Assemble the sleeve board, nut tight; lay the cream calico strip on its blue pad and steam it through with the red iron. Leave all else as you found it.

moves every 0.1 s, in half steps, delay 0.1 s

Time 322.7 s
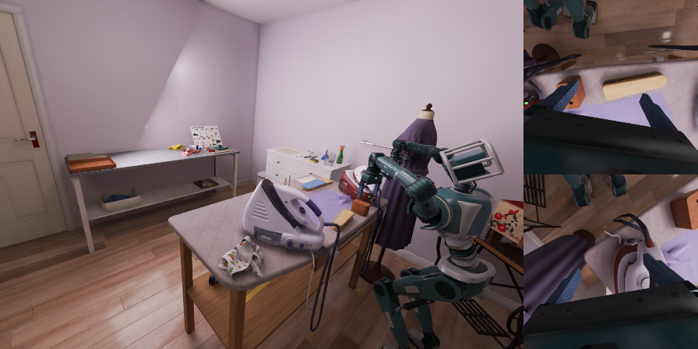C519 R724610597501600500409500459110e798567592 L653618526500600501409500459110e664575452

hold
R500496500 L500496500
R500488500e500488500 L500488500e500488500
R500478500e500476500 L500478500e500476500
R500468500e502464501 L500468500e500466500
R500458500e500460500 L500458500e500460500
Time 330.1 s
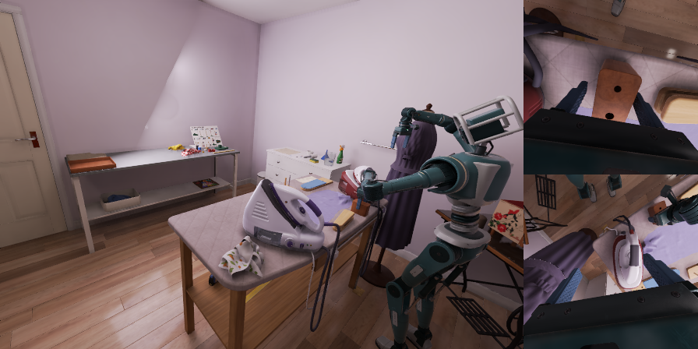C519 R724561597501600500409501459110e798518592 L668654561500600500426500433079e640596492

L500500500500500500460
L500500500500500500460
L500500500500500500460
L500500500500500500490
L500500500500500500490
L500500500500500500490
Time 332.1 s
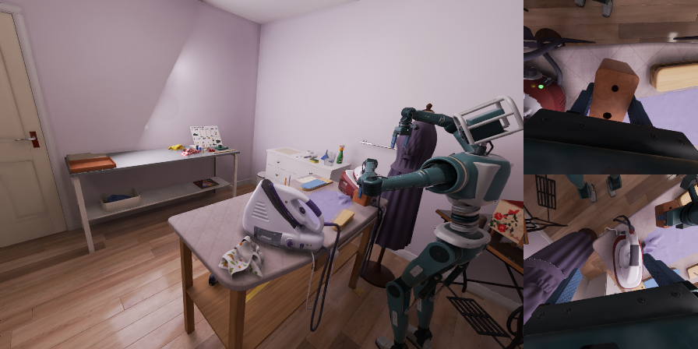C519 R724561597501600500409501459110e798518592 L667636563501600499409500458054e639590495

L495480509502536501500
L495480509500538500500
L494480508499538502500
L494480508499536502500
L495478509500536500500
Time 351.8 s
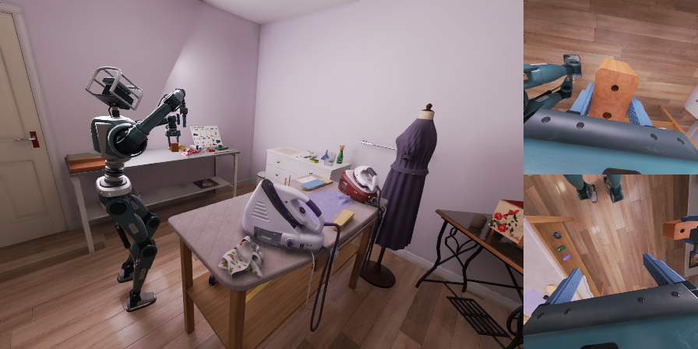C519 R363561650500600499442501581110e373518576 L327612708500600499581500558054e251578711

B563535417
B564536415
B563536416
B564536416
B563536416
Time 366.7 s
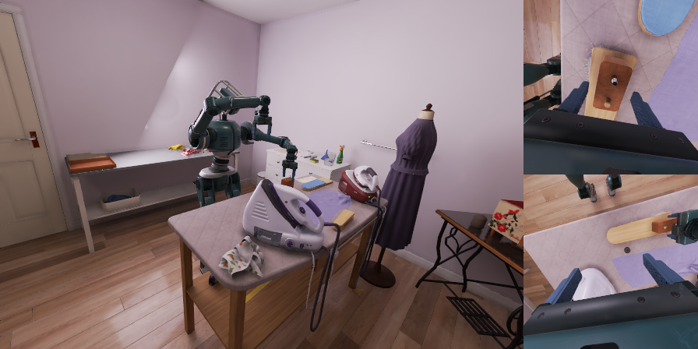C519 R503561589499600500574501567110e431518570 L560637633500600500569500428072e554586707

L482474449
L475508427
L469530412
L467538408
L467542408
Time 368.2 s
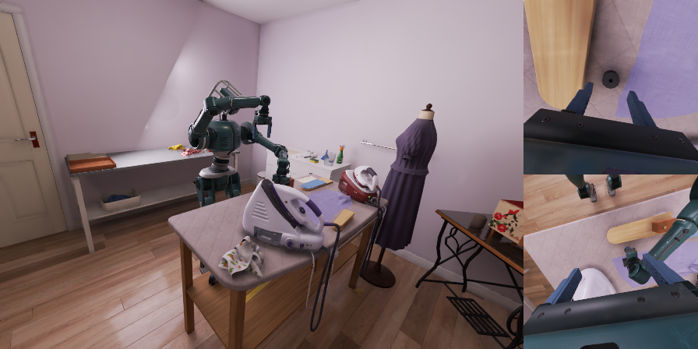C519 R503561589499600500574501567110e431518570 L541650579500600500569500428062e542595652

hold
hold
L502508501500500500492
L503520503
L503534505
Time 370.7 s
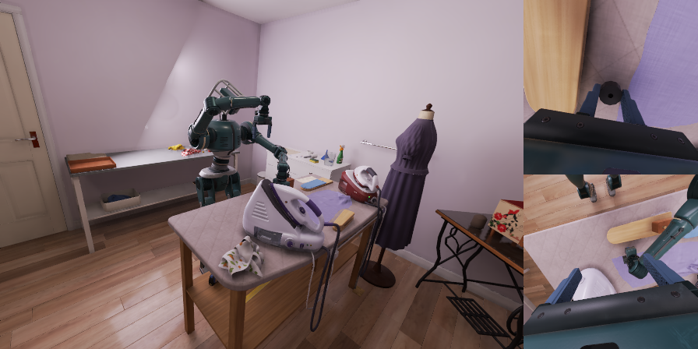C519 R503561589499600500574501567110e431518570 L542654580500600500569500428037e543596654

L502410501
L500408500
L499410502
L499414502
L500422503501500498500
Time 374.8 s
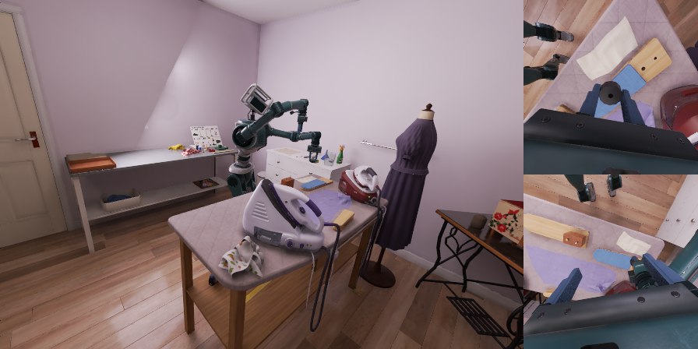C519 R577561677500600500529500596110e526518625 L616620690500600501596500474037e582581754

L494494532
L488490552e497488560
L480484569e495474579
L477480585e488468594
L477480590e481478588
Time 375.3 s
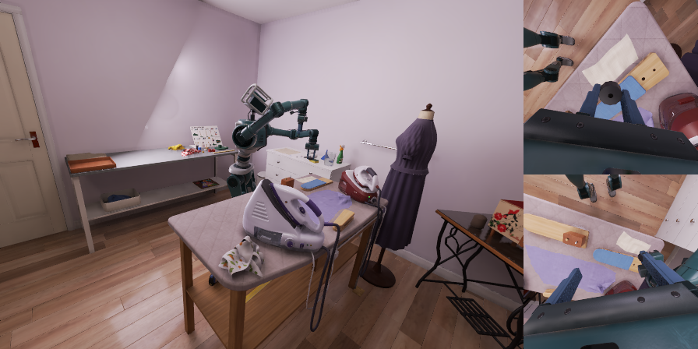C519 R577561678500600500529500596110e526518625 L612616705501600500597499474037e581576771

L476478592e475484586
L474478590
L475478593
L476480592
L479480589
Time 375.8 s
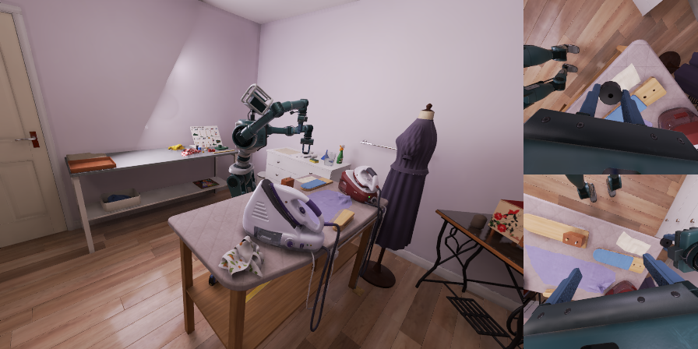C519 R577561678500600500529500596110e526518625 L606611728500600500597499474037e574574790

L479482579
L484486560503500500500
L491492536
L496496517
hold
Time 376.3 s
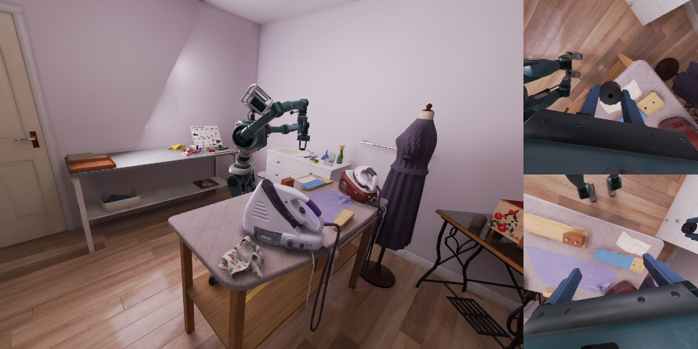C519 R577561678500600500529500596110e526518625 L601607744500600500597500474037e564573805

hold
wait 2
R504504501501502498500
R512512505504506498500e511512496
R521520507507512498500e519522492
R529528509510516498500e525532489
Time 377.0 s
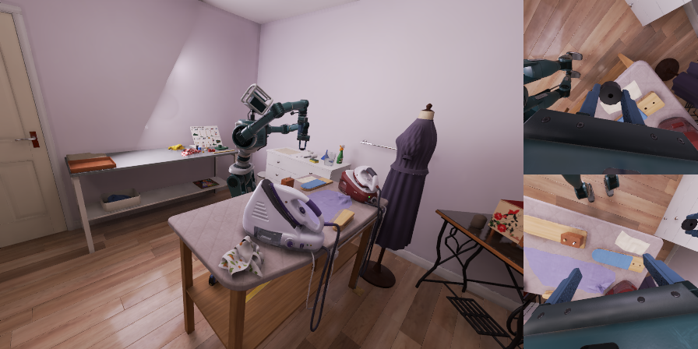C519 R579563679501600501532499595110e527519625 L601607744500600500597500474037e564573805

R538536511511522496500e529542487
R544544513515526494500e531550484
R550552515519532495500e534560481
R554558516522536495500e535570480
R557562516524542496500e534580481
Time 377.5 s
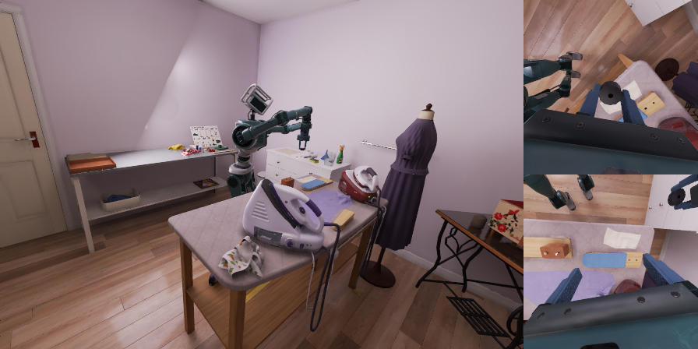C519 R590574682506599514554485583110e535531621 L601607744501600500597500474037e564573805

R560566516527546499500e529590480
R562572513531550500500e527594480
R563576508533554501500e519602480
R560580503535556505500e514606483
R558584496535558508500e506606484
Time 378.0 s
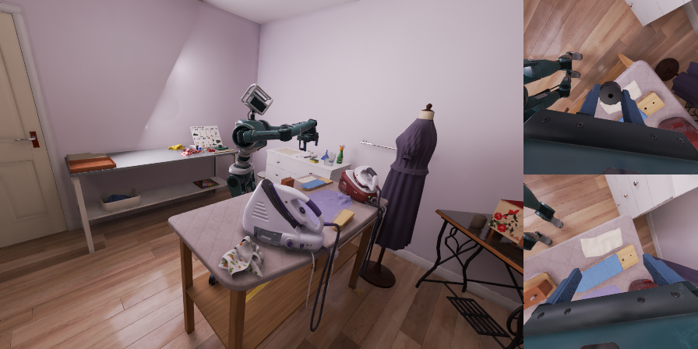C519 R607593686518592535584467544110e543555617 L601607744500600500597500474037e564573805

R556588492534560510500e497604487
R551590485532562511500e491606492
R545592477532560511500e482606490
R537590471531558513500e477596494
R528594469528556513500e473594498
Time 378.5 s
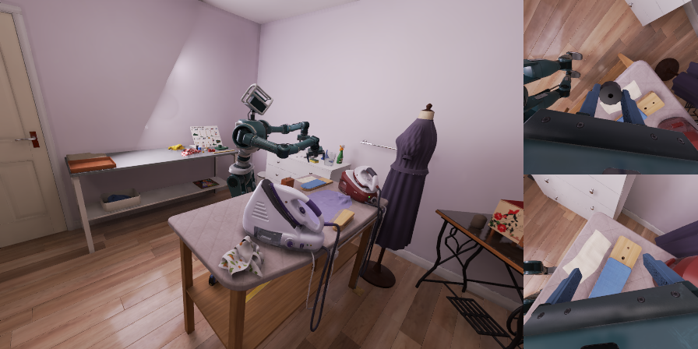C519 R620617682533581548594473482110e542583614 L601607744500600500597500474037e564573805

R523588469525552513500e472580500
R515584466521546512500e469572500
R510576466518540510500e469562500
R504570470515536510500e470554501
R502556473514530509500e475542502
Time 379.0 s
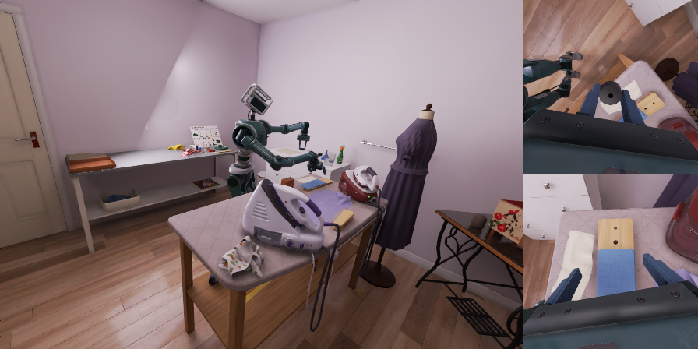C519 R625640673545575548578492439110e534605614 L601607744500600500597500474037e564573805

R499544479511522506500e479532501
R499532486506516505500e486520501
R498518493
R500506497500502500500
hold
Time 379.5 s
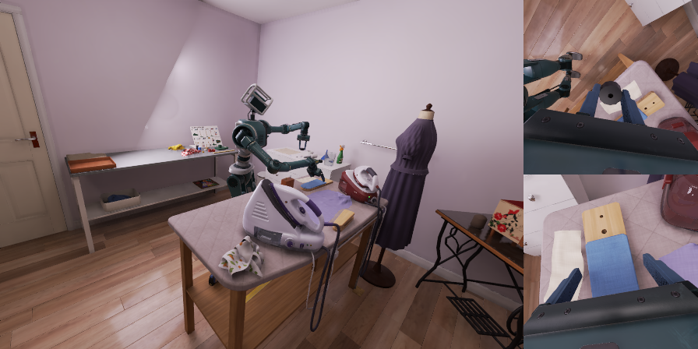C519 R625649669549574546568500427110e529612615 L601607744500600500597500474037e564573805

hold
hold
R499508502
R496518502
R496534502
R496544502
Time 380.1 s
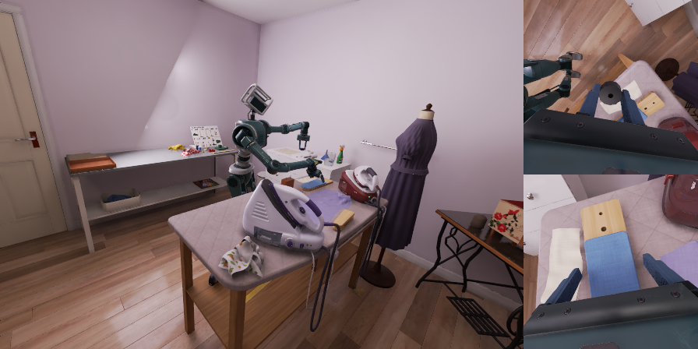C519 R624653669549574545568500427110e528614615 L601607744500600500597500474037e564573805

R496546502
R497540500
R500526500
R500516500
hold
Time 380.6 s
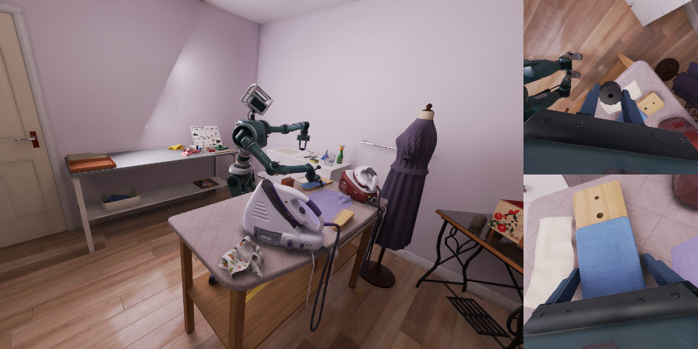C519 R624662669549574545568500427110e527617617 L601607744500600500597500474037e564573805

R500502500
R500500500500500500460
R500500500500500500460
R500500500500500500460
R501500498500500500460
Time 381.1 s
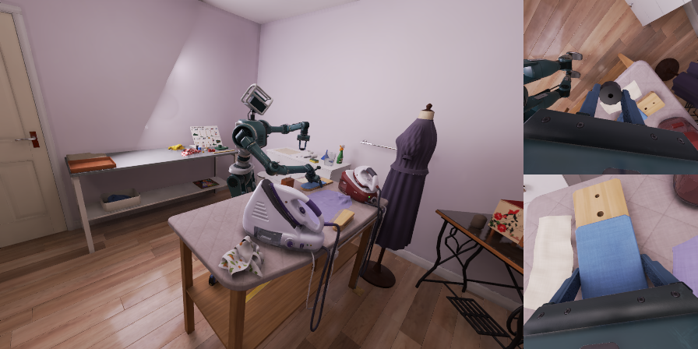C519 R624662670549574546568500427100e527617617 L601607744500600500597500474037e564573805

R501500498500500500490
R501500498500500500490
R501500498500500500490
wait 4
R500484500 L502500517
R500464500 L502502538
R495432506 L501502568
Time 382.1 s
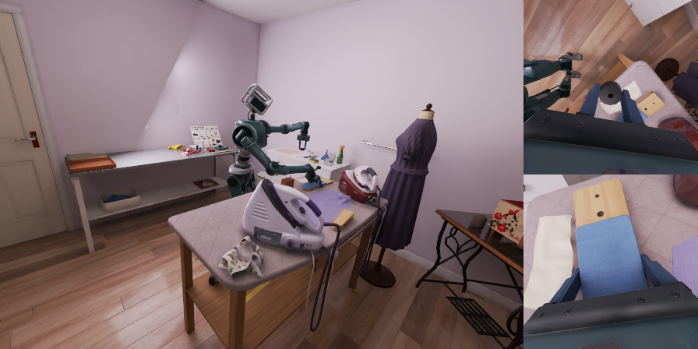C519 R624662669549575545568500427099e527617617 L601607745500600500597500474037e563573806

R484412513500496500500 L499504592
R467408524501492498500 L499504605
R449416536501490498500 L500506609502500501500
R439422543501488498500 L502506611
R435424547500486500500 L500504609
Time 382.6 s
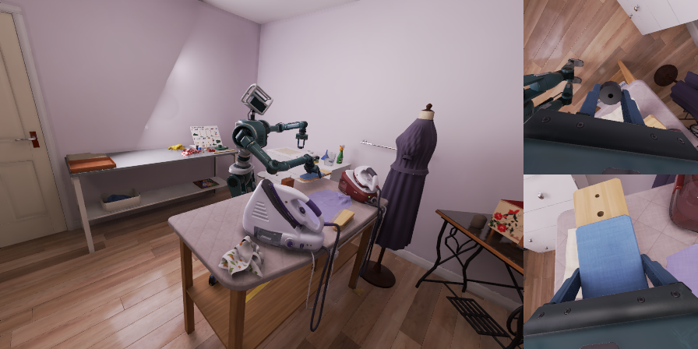C519 R617641674547575547571500430099e527612610 L601609769500600500597500474037e549572819

R435430547502486501500e501494493 L500504601500500500500
R440432544503486500500 L501504589
R454448534501490498500 L500502560
R469466521500494500500 L500500531
R484482510 L500500513
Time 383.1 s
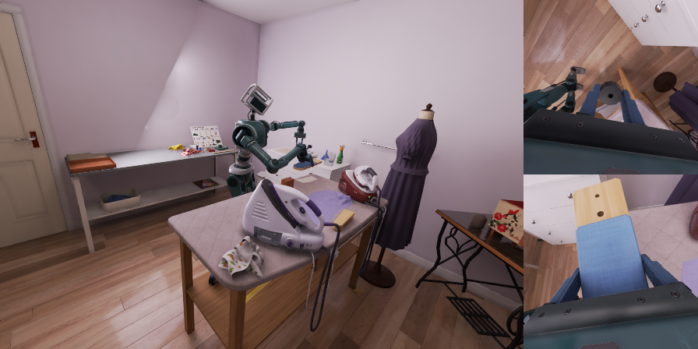C519 R601624685542575552579499438099e527609608 L601609794500600500597499474037e535570826

R495492503
hold
hold
B499498499
R500498500501500498500 B497494498
B494487496
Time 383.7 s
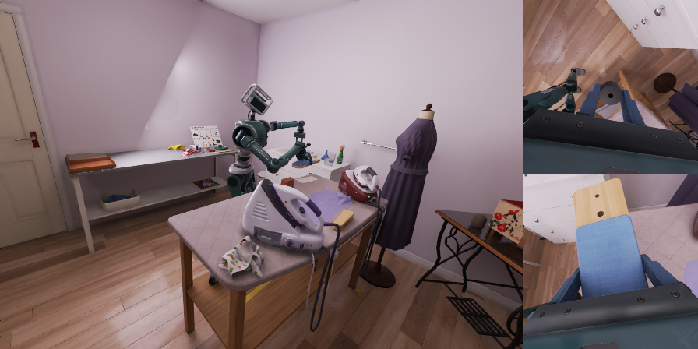C519 R599622686540575553579500439099e528609608 L601610796500600500597500474037e535570826

B490481493
R497496497 B487475491
B484471490
B483468489
B482466488
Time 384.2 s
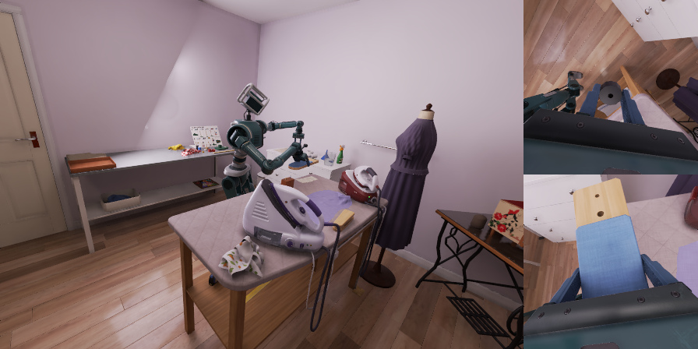C519 R588622672542574552577500437099e513609594 L594610782500600500596500471037e527570812

B482465488
B483467488
L500500500 B485470489
B487475491
B489479493
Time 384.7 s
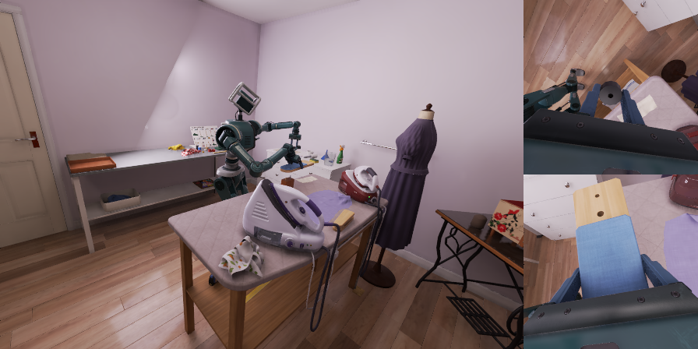C519 R574622655545574550575500434099e497609582 L584609764501600500594499467037e520570799

B492486495
B496492497
B498496498
B498495498
B495489496
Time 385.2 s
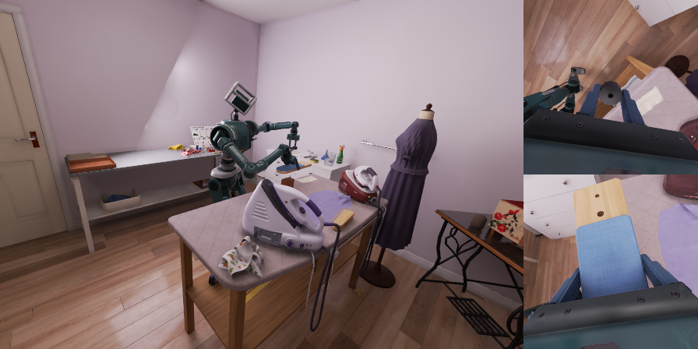C519 R568622648545574549574500432099e489609575 L579610756501600500594500465037e516570792

B492481494
B490475492
B488471490
B486468489
B485466489
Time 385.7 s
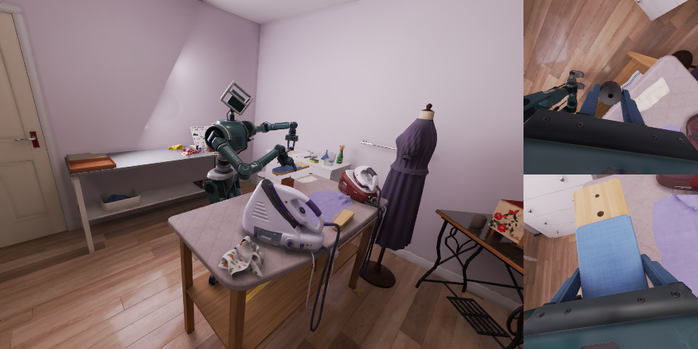C519 R559622637546574548572500431099e479609567 L573610745500600500593500463037e511570783

B486465488
B486467488
B487469489
B488473491
B491477492
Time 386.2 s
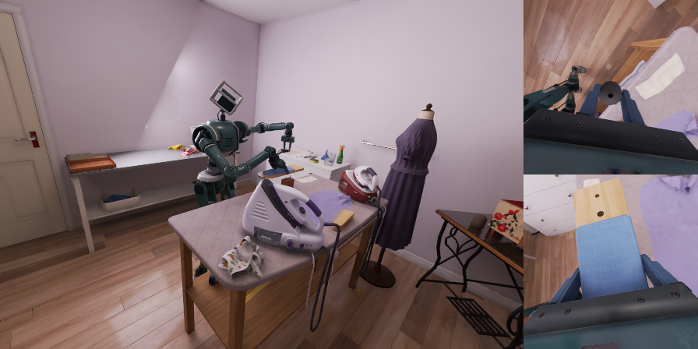C519 R543622618549574546569500427099e460609551 L562610725500600500591500459037e502570766

B493482494
B495489496
B498495498
hold
hold
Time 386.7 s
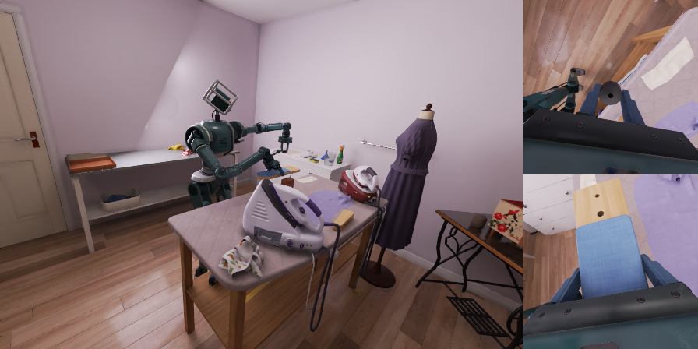C519 R535622610550574545567500426099e451609545 L557609717501600500590499457037e497570758

hold
hold
R496514502500500500500
R495530503500500503500
R493538505502498504500
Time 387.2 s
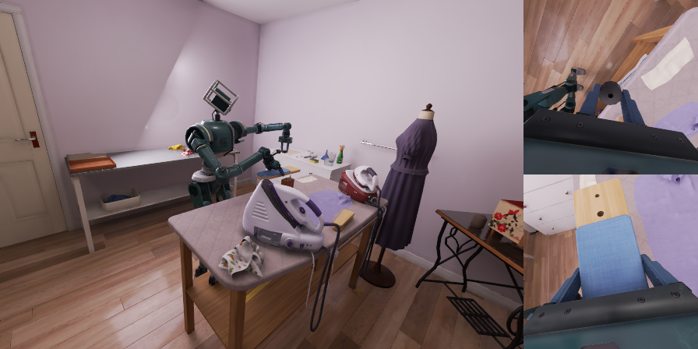C519 R535624610549575545567500426099e451610545 L557610717501600500590500457037e497570758

R496530505
R497520503
R497508500
R498500499500500500500
hold
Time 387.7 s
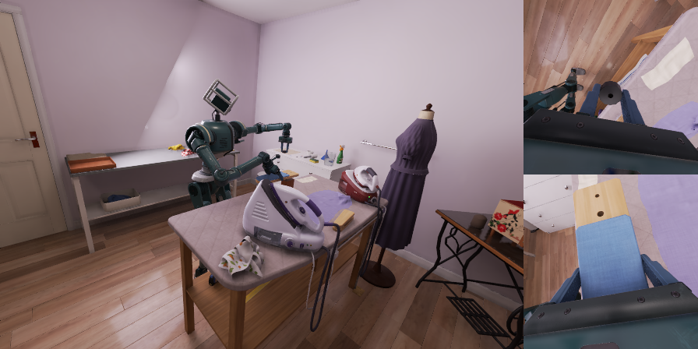C519 R535631611548575546568502427099e449613546 L557610717501600500590500457037e497570758

hold
R499498502
hold
hold
R500500500
R502502501
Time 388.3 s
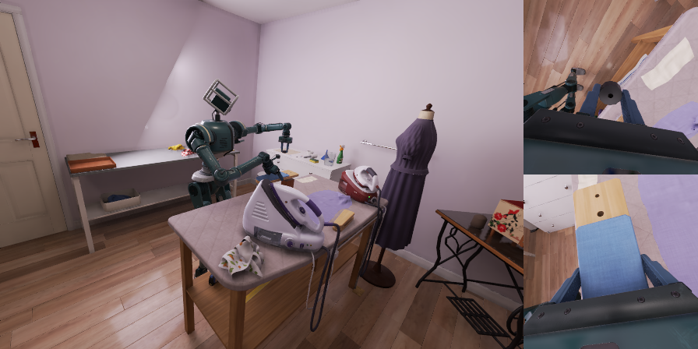C519 R535631611547575546568502427099e449613546 L557610717501600500590500457037e497570758

R502504501
R500502500
R498502499
hold
R499500502
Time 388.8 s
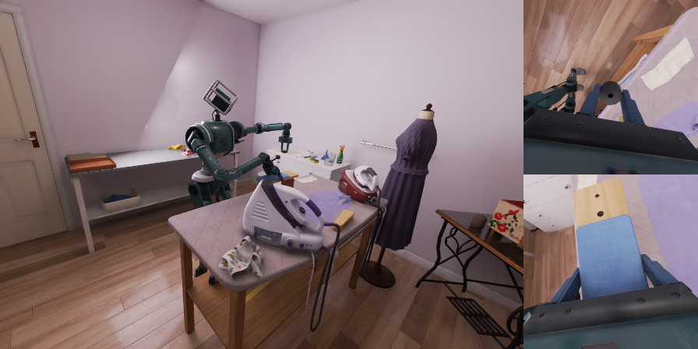C519 R535632611547575546568502427099e449613546 L557610717501600500590500457037e497570758

R499500502
R497500503
R497500500
R497502500
hold
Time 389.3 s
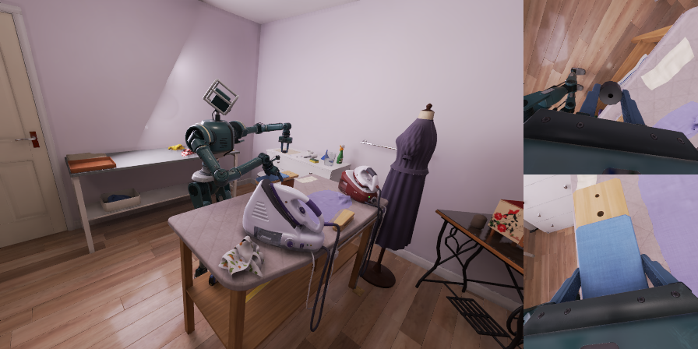C519 R535633611548575546568502426099e449613546 L557610717501600500590500457037e497570758

R499502502
R500502500
hold
R500498500
hold
hold
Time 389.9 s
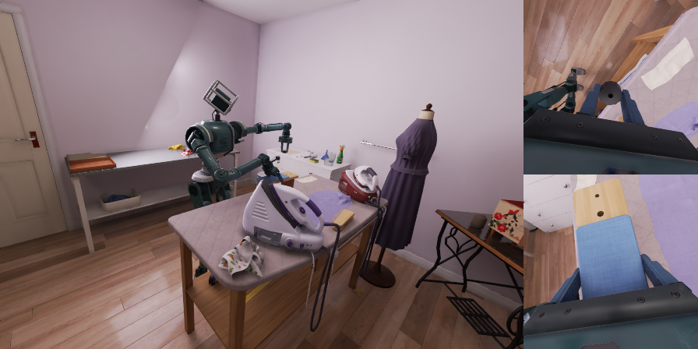C519 R535634611547575546568502427099e449614546 L557610717501600500590500457037e497570758

R500498497500498500500
R501500496498498499500
R501500496497498497500
R501500496497498497500
R503500497
R501502498
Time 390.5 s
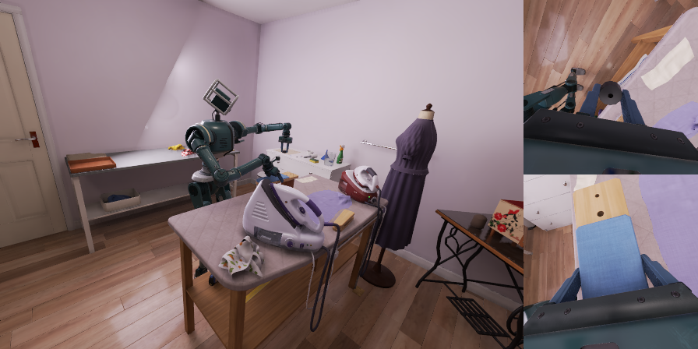C519 R535634610547576545569500428099e449613546 L557610717501600500590500457037e497570758

R499502502500502500500
R495502503500504500500
R495502503500504500500
R496502505500504500500
R496500505500504500500
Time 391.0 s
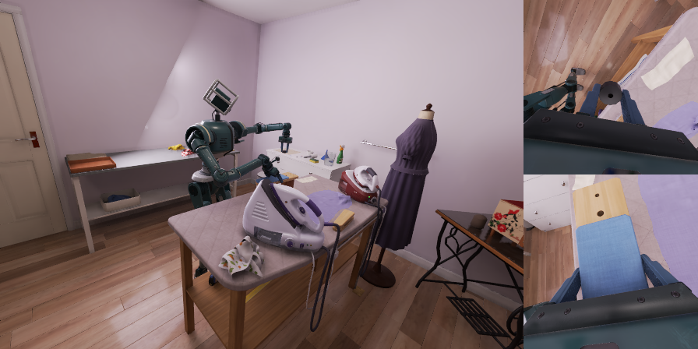C519 R535635611548576544568500426099e448614546 L557610717501600500590500457037e497570758

R497500503
R498500499
R501502496501496498500
hold
R501498498
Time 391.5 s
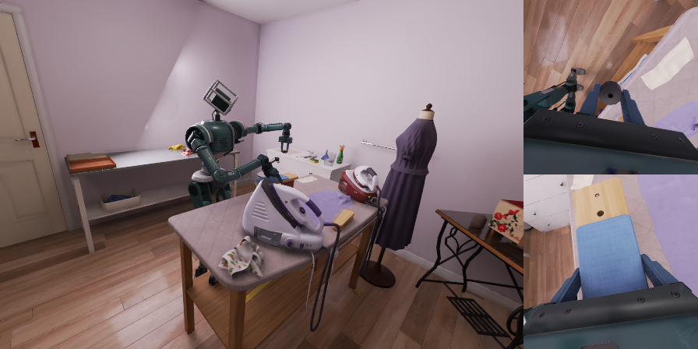C519 R534636611549576544567500426099e448615546 L557610717501600500590500457037e497570758

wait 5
R499496502
hold
hold
R500498500
hold
R500498500502500501500
R500502500502500504500
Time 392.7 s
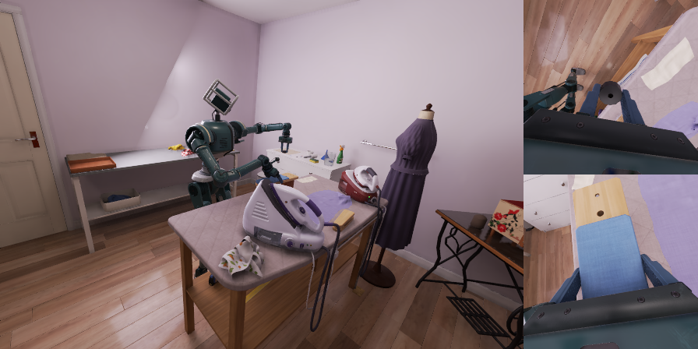C519 R535636611548576544568500426099e448615546 L557610717501600500590500457037e497570758

R501504498
R500504497499500504500
R498504499496500505500
R499504502495500506500
R497506500496500505500
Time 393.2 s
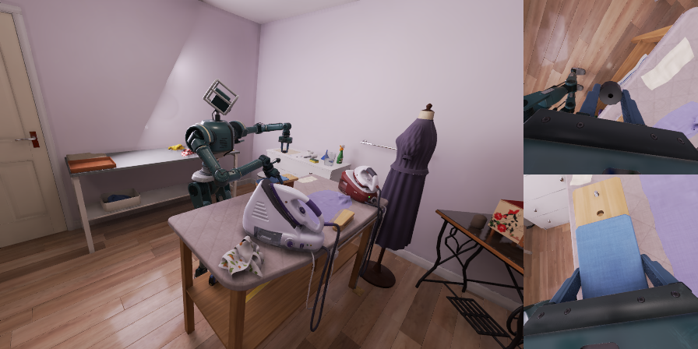C519 R535637611545578543568502426099e449614547 L557610717501600500590500457037e497570758

hold
hold
hold
L500504484500496500500
L504508464500492500500
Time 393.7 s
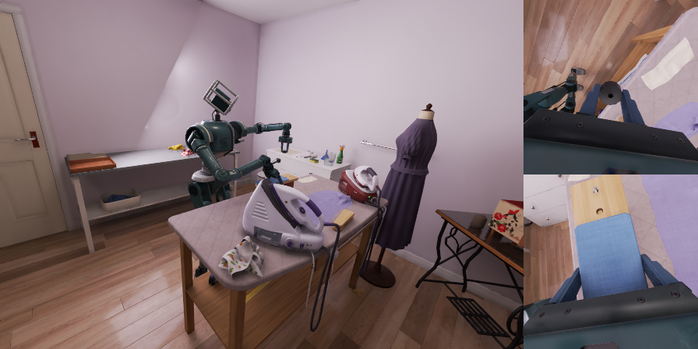C519 R535638611544579542568502426099e450614547 L557610717501600500591500458037e497570758

L507514435500486500500
L510518412500480500500
L510522400498476499500
L510524394498476499500
R500498500499500502500 L510524394498476499500
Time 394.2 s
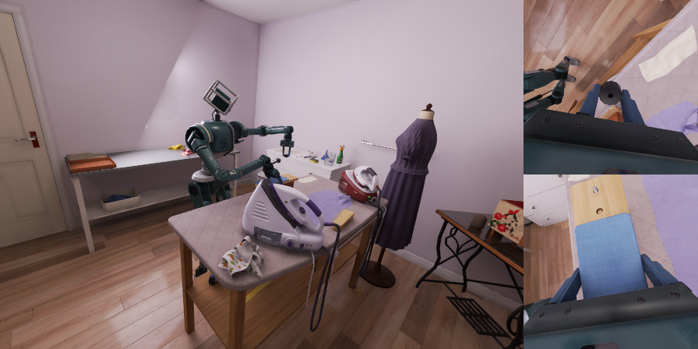C519 R535638611544579543568502427099e450614547 L560615695501600500596500474037e508573750

L513522394498476499500
L513522394497476500500
L510522394497476500500e548514420
L511524392500476500500e544510415
L511522392498476499500
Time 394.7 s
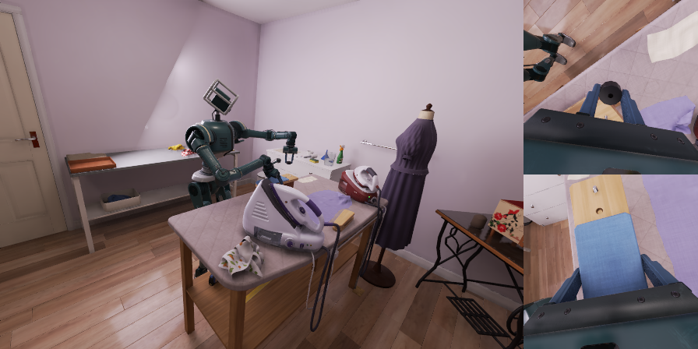C519 R535638611543580542568502427099e450613547 L563621666500600500600500496037e523579730

L510522394498476499500
L511522395498476499500
L510522397498476499500
R500496500501500498500 L509520404498478499500
L507516428500484500500
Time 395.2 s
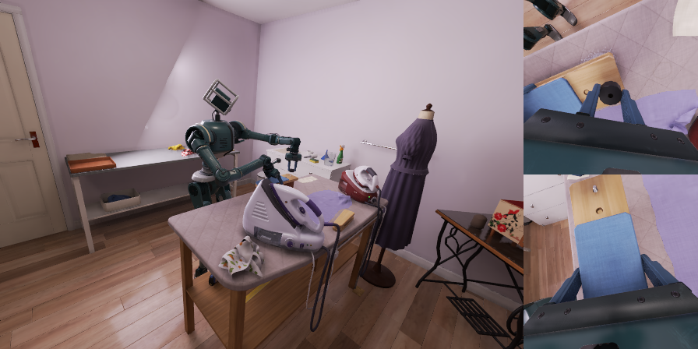C519 R535638611543580542568502427099e450613547 L566628638500600500598500519037e531582705

L504510457500490500500
L502504478
L502500491497498500500
hold
L499500502500500500500
